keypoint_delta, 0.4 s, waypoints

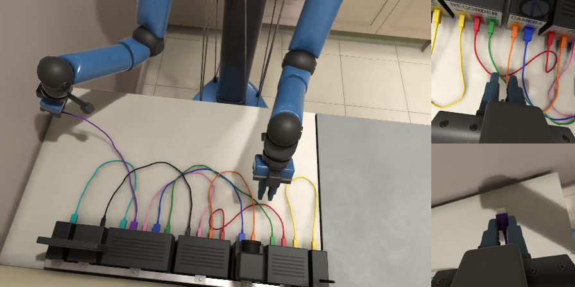R -447 762 443, -41 91 9, 20 -1 98, 18. L 162 772 195, -5 90 -43, -99 0 10, 16. Base. Camera 888, 3 91 41, 100 -3 0

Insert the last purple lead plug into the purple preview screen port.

R500500448513500471488500436 L500500500500500500500500500 B500500500
